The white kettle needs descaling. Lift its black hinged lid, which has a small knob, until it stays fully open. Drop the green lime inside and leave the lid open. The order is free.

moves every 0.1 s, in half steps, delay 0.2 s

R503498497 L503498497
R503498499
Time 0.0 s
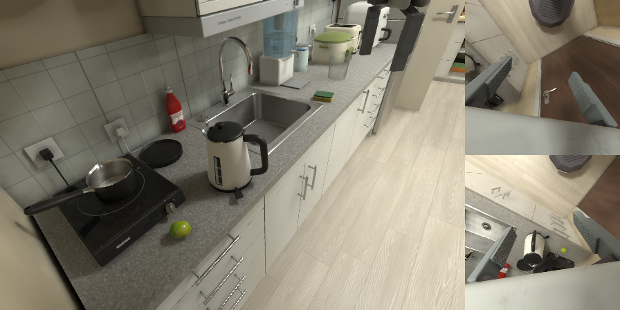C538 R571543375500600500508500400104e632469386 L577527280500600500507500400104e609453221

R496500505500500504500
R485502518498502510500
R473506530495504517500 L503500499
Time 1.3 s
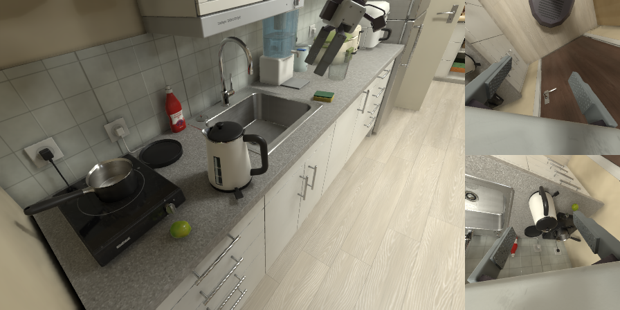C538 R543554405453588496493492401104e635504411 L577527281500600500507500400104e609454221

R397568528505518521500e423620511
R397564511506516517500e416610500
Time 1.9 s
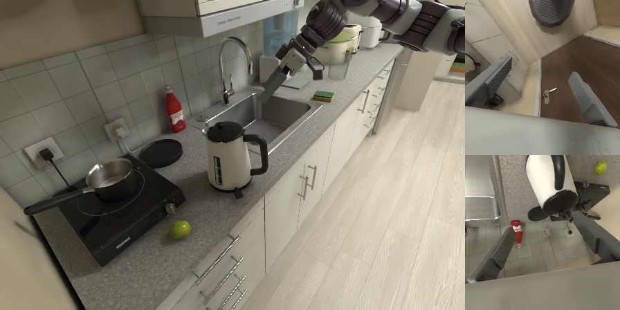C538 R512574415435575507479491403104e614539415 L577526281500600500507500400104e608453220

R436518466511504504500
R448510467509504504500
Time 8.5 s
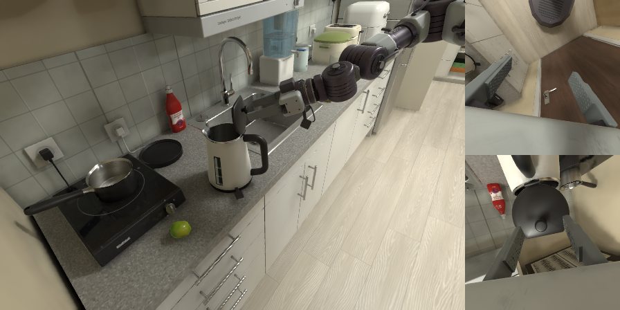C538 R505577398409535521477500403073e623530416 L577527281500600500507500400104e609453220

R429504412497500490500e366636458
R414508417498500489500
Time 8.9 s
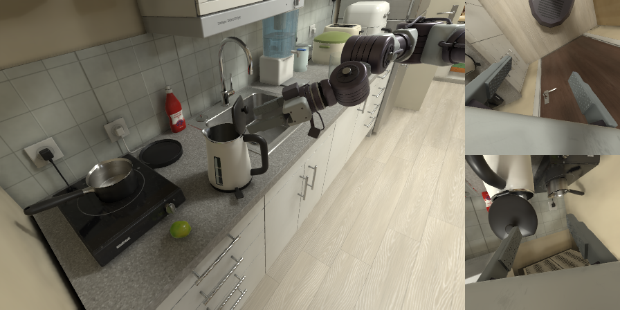C538 R501576381411541520478500403080e609548413 L577527280500600500507500400104e609454221

R415522426497500490500
R416532429499500491500
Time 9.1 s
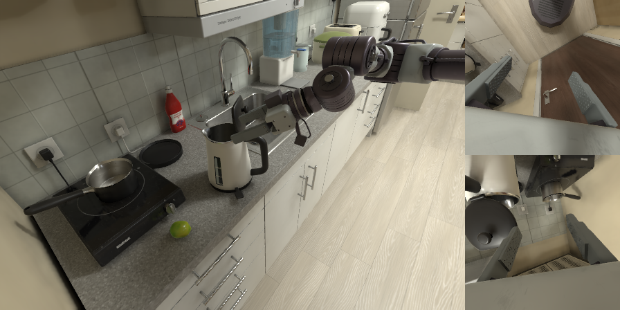C538 R491577373413545519478500402080e594556406 L576527281500600500507500400104e609454221

R418550436499498491500
R424562442498498489500
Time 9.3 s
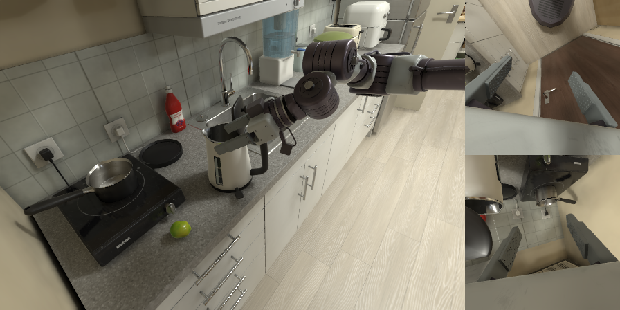C538 R482579366414548519479500402080e583561398 L576527280500600500507500400104e609454221

R433578452497500490500e457522445
R439588457497500490500
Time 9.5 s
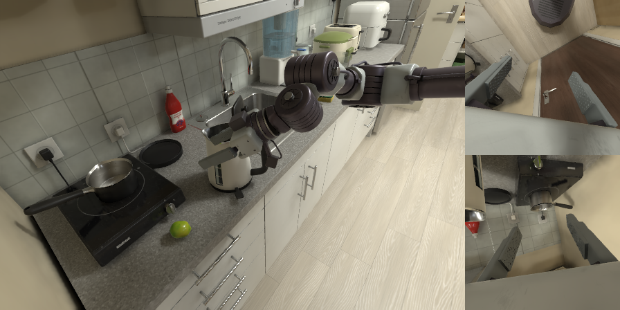C538 R473584359416551518479500402080e575564390 L577526280500600500507500400104e609454221

R452598468499498491500
R461604474497498492500
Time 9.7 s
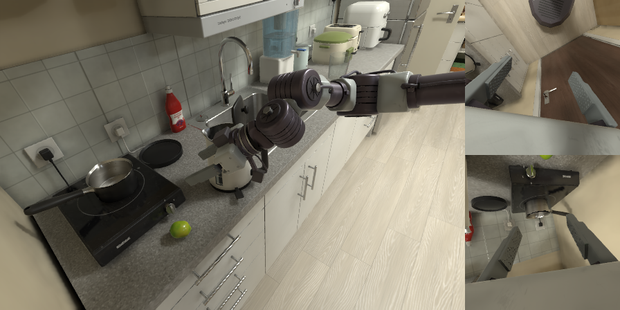C538 R465592354418555517479500402080e571567384 L577527281500600500507500400104e609454221

R470608484498498493500
R478610489499498491500
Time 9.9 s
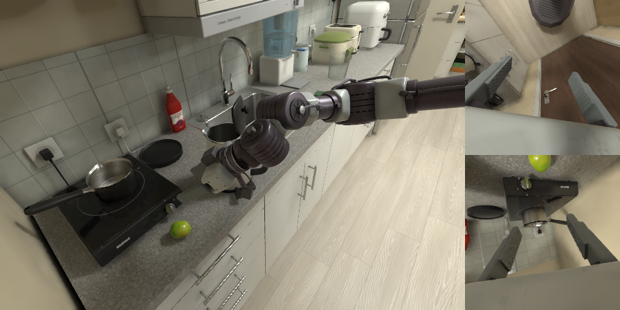C538 R460602351420558517480501402080e568569380 L576527281500600500507500400104e609454221

R487590495498498493500e487518467
R494570498498498495500
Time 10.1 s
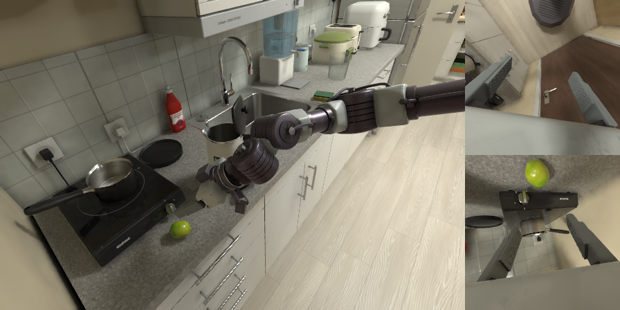C538 R456613349422561516480500402080e566572376 L577527280500600500507500400104e609454221

R498538499
hold
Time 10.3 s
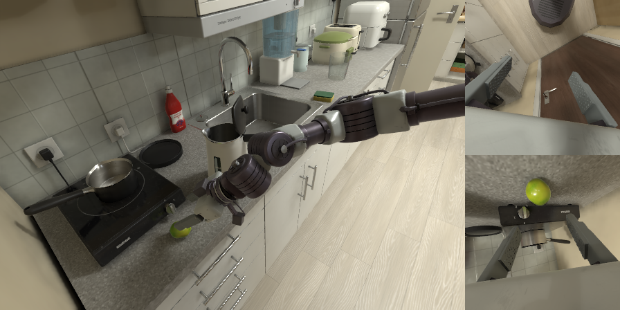C538 R454623348424563515481501402080e565574372 L577527281500600500507500400104e609454221

hold
hold
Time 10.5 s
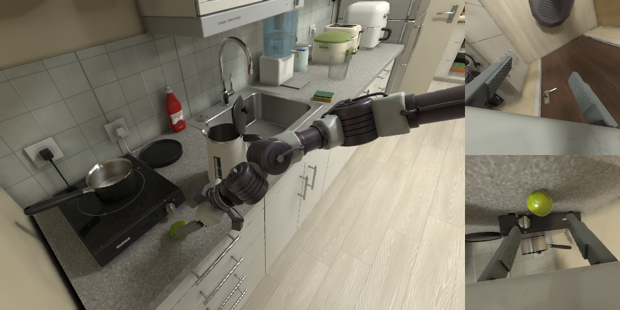C538 R453628349425564514481500402080e565575371 L577527281500600500507500400104e609454221

hold
R489520502
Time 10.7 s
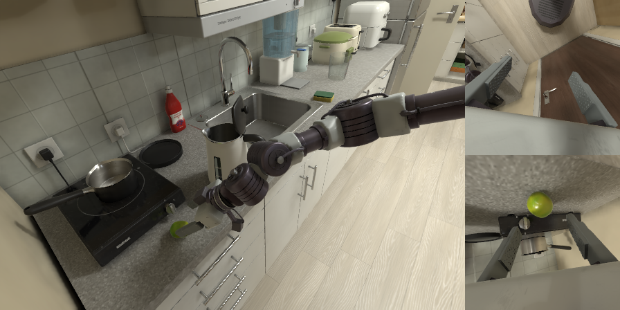C538 R453628348425564514481500402080e565575371 L577527281500600500507500400104e609454221

R475540503
R466556506
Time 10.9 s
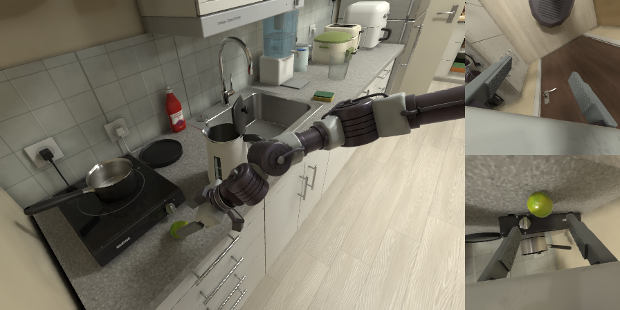C538 R453628348425564514481500402080e565575371 L577527281500600500507500400104e609454221

R464556505
R471544504
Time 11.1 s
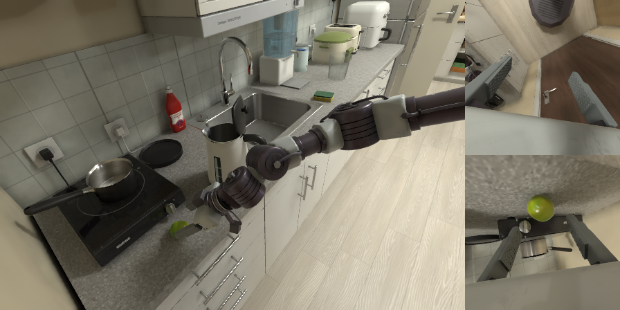C538 R451632349425564514481500402080e563576368 L577527281500600500507500400104e609454221

R483526500
R496510500
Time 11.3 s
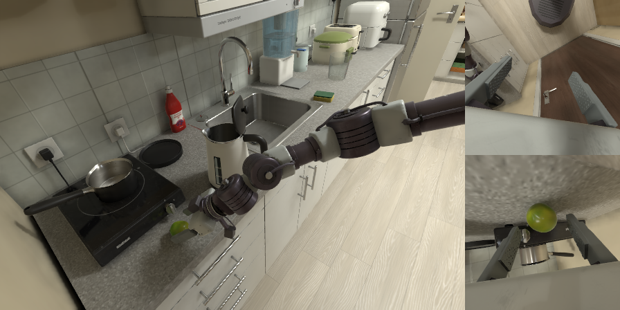C538 R447638350425564514481500402080e561577361 L577527281500600500507500400104e609454221

hold
hold
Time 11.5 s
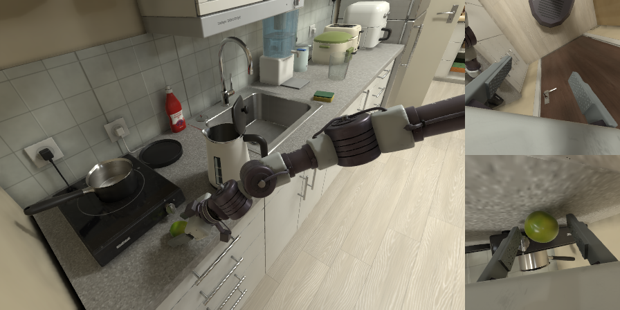C538 R444642350425564514481500402080e559578357 L576527280500600500507500400104e609454221

hold
hold
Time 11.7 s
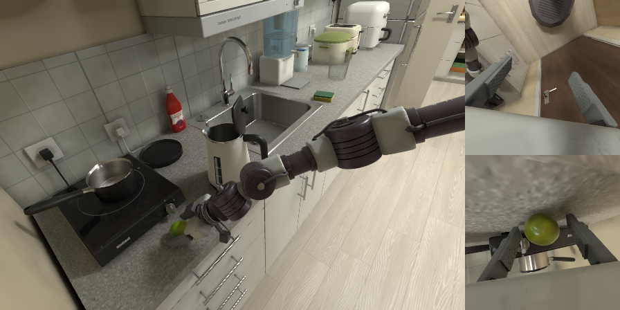C538 R444642350425564514481500402080e559578356 L577527280500600500507500400104e609453221

R503496497500500500465
R503496497
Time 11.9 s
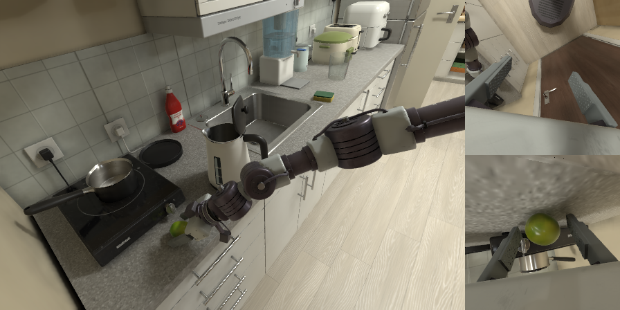C538 R444642351425564514481500402080e559578356 L577527281500600500507500400104e609454221

hold
hold
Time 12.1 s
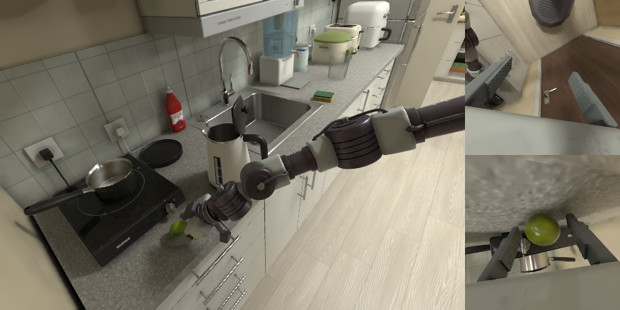C538 R444643350425564514481500402080e559578356 L577527281500600500507500400104e609454221

hold
hold
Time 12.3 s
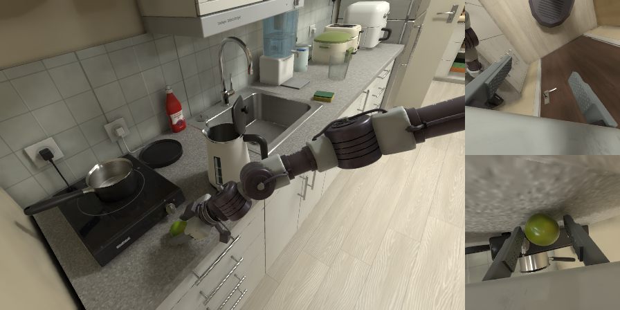C538 R444642350425564514481500402066e558578356 L577527280500600500507500400104e609454221

hold
hold
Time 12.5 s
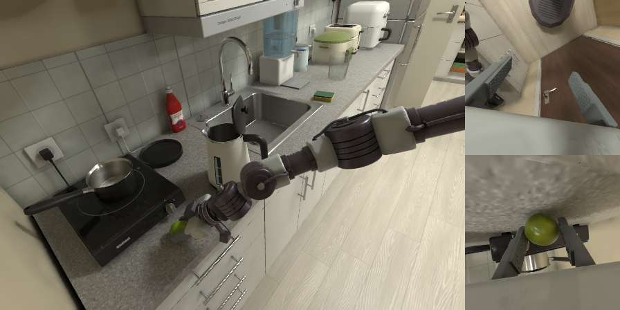C538 R444642350425564514481500402050e559578356 L577527281500600500507500400104e609454221

R504488500
R506472502500500500497
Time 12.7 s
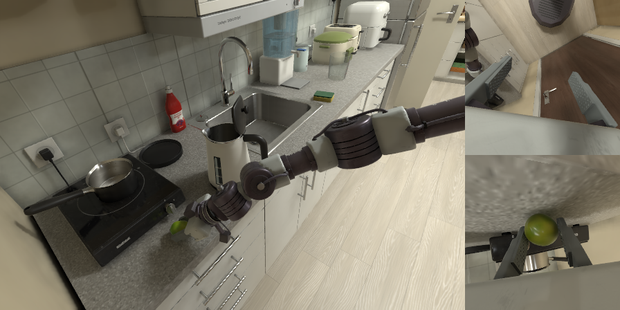C538 R444642350425564514481500402048e558578356 L577527281500600500507500400104e609454221

R511446511500502496500
R515420517499502487500
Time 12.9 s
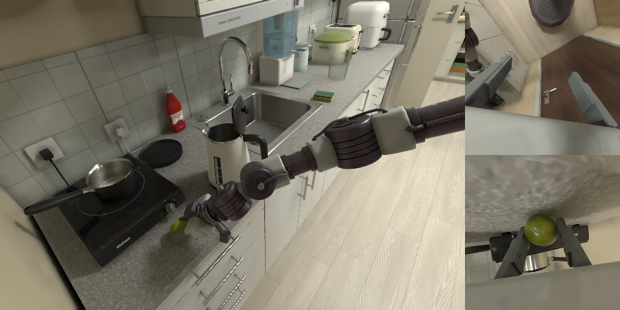C538 R444642350425564514481500402047e559578356 L577527281500600500507500400104e609454221

R521402523500504478500e479432522
R522396526499504474500
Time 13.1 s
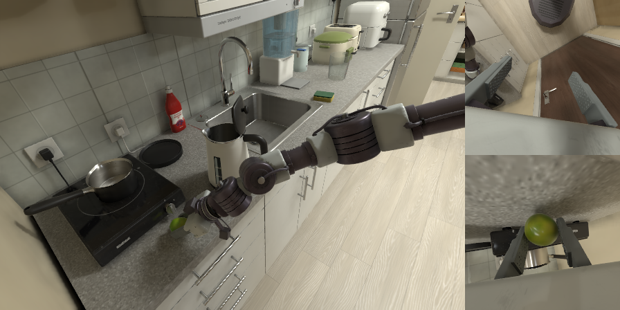C538 R445638351425565515481500402047e559576359 L577527280500600500507500400104e609454221

R526396527500504472500
R529400531500506472500
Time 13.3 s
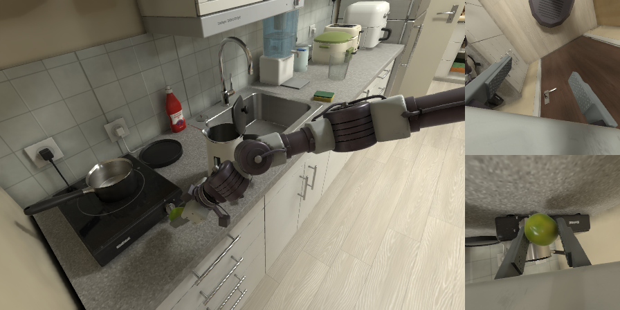C538 R446629354430570515480501402047e558571363 L577527281500600500507500400104e609453221

R530402533499506474500
R532404538499504474500
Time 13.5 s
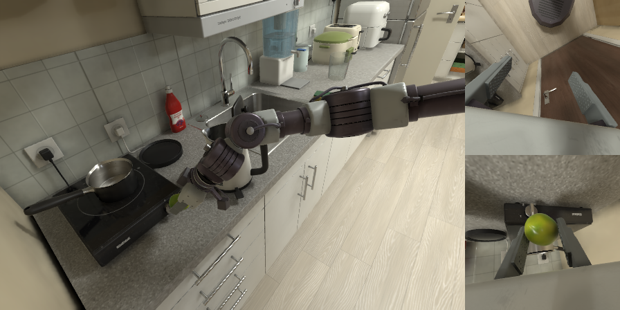C538 R448619357437576516479503402047e555563364 L577527281500600500507500400104e609453221

R536408544500504472500
R541408548500504472500
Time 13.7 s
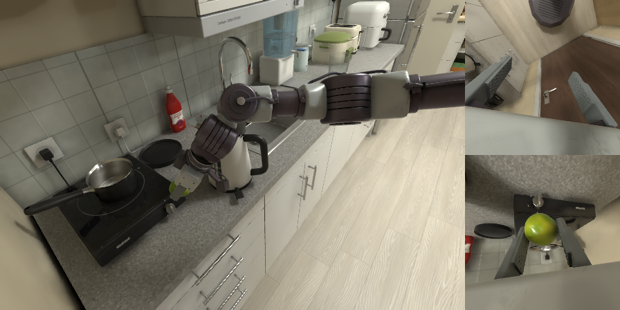C538 R451609361444581518477505403047e552555362 L577527280500600500507500400104e609453221

R545412554499506474500e482372448
R548418558501506475500e498394471
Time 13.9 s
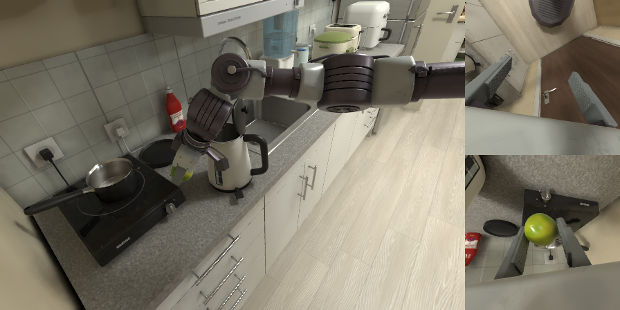C538 R454600366452586518476507403047e550544360 L577527281500600500507500400104e609453221

R558432561500504472500e509430506
R561446569500502472500e514476536
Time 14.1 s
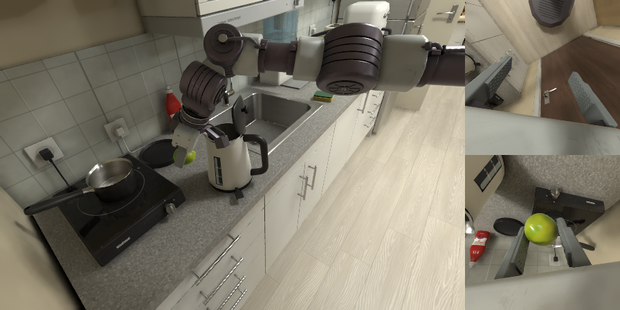C538 R457591372460589519475509404047e548532355 L577527281500600500507500400104e609453221

R560460573499504474500e514506542
R552474565500504478500e508522533
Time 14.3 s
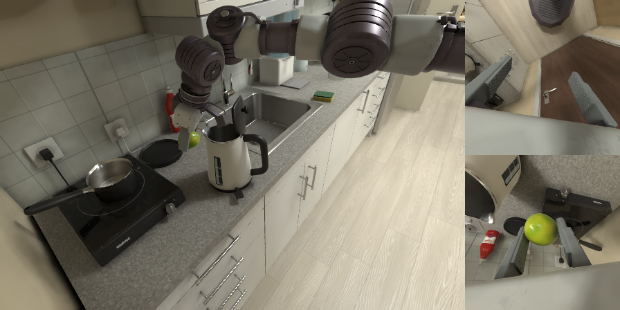C538 R461584378468593520475512404047e549523355 L577527280500600500507500400104e609453221

R537486542501504486500e502520516
R521492517e500516506
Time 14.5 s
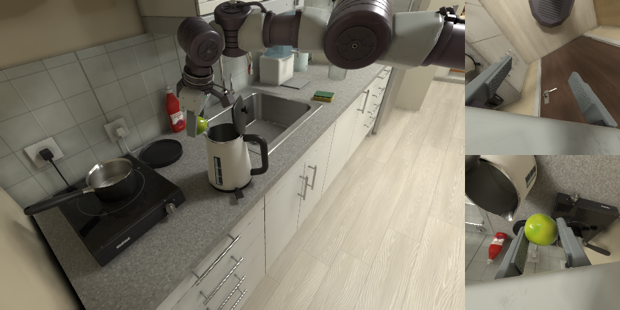C538 R467579386477595520475514404047e551523360 L577526280500600500507500400104e609453221

hold
hold
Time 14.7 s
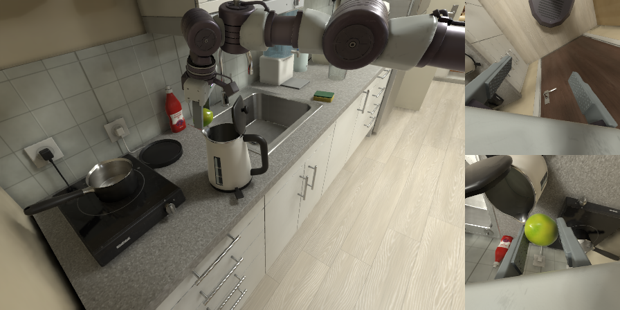C538 R471578392483597519474514404047e552525363 L577527281500600500507500400104e609453221

R508496497500500500500
hold
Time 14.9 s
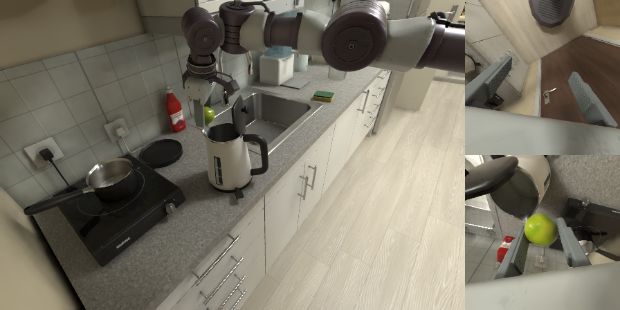C538 R471578392484597520474515405047e552526363 L577527281500600500507500400104e609453220

hold
R518506515501500496500e500514504
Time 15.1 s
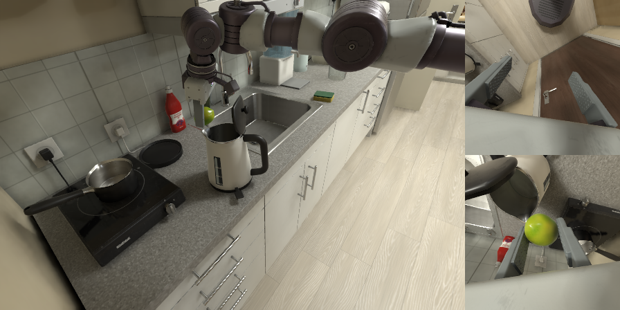C538 R471578392484597520474515405047e552526363 L577527280500600500507500400104e609453221

R530514533502500490500e500530511
R541528548501502486500e507540516
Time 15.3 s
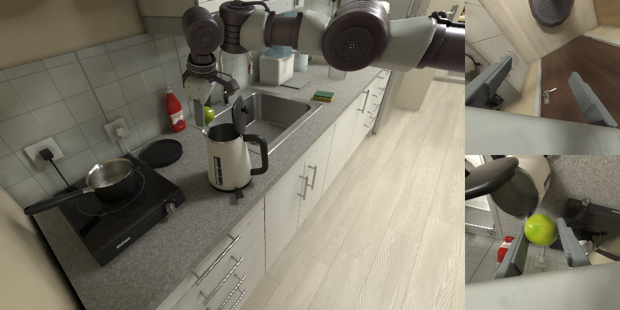C538 R471578392484597520474515405047e552525363 L577527281500600500507500400104e609453221

R542540551501502487500e504536517
R536552540500502489500e505546510
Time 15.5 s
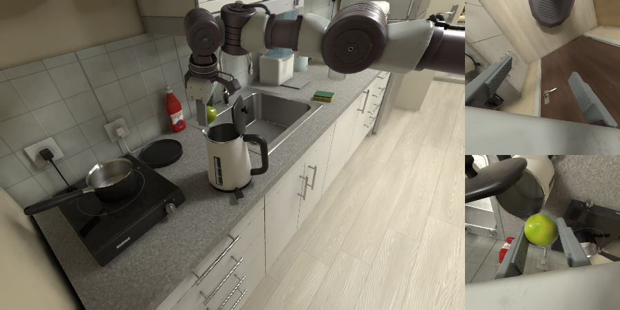C538 R473579396487597520475517405047e552528364 L577527280500600500507500400104e609454221

R525552525e501550509
R514544508
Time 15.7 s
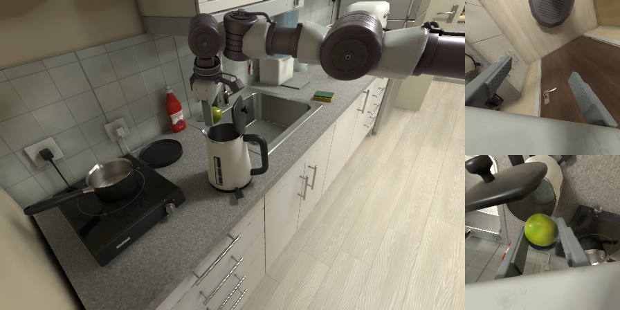C538 R477584401492598520475518405047e553532366 L577527280500600500507500400104e609454221

R511532500
R508512497
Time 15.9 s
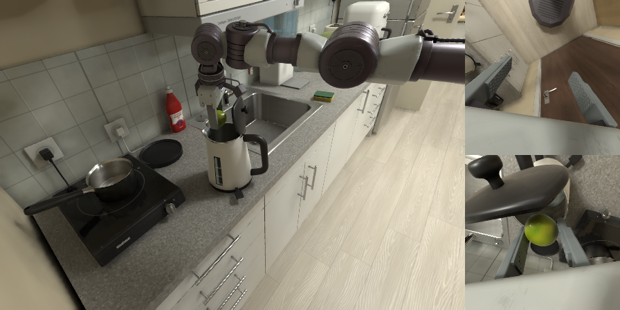C538 R479589405495598520475518405047e553536367 L577526281500600500507500400104e609453221

hold
hold
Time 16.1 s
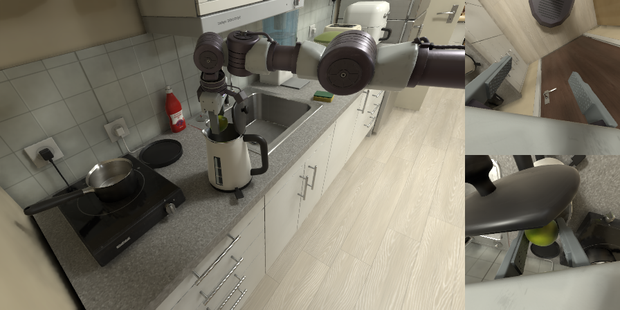C538 R479593405495598520475518405047e553539368 L577527281500600500507500400104e609454221

hold
hold
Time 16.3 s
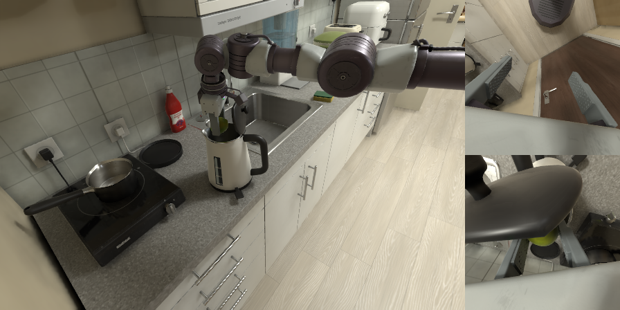C538 R479594405495598520475518405047e553540368 L577527280500600500507500400104e609454221

R507496494
R507496494500500500510
R507494492
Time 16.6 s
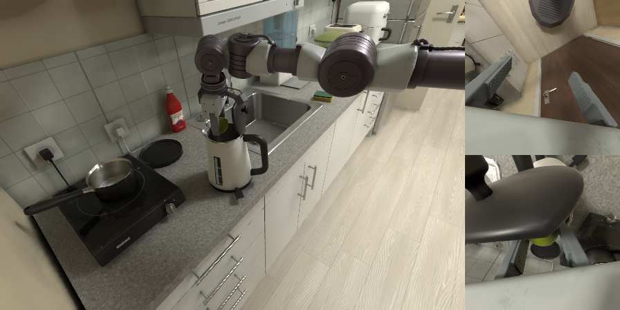C538 R479594406495598520475518405047e553540368 L577527281500600500507500400104e609454221

R507492492
R507492492
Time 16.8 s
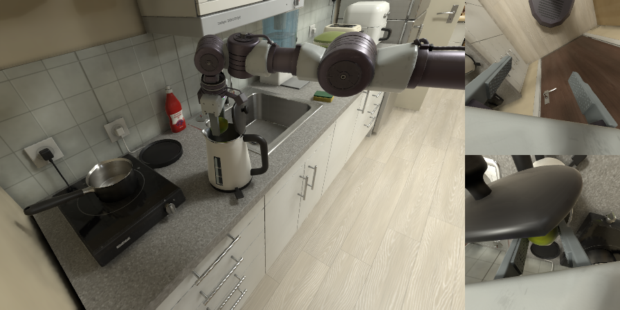C538 R479594405495598520475518405050e553540368 L577527281500600500507500400104e609454221

R509488493
R509472493
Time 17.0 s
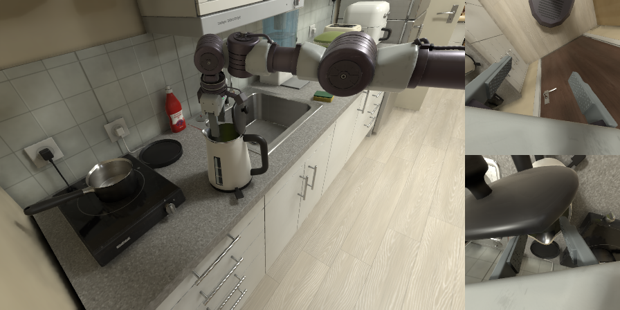C538 R479593405495598520475518405057e553540368 L577527281500600500507500400104e609454221

R508454490
R506432479
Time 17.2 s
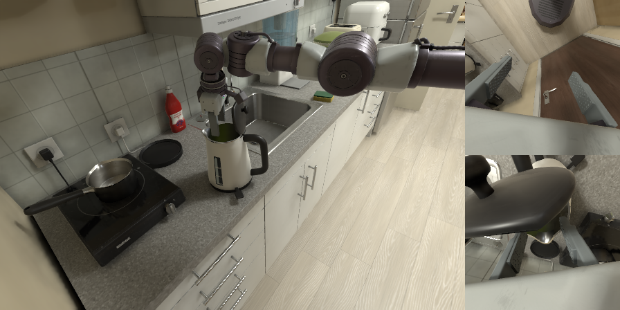C538 R479592405495598520475518405057e553540368 L577527281500600500507500400104e609454221

R504418463
R500414444
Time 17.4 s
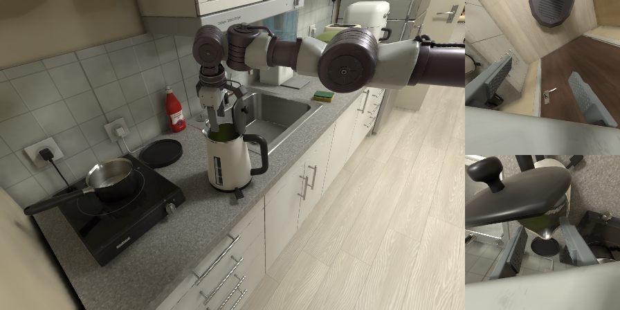C538 R479587404495598520475518405057e553538368 L577527281500600500507500400104e609454221

R494418427
R490430421
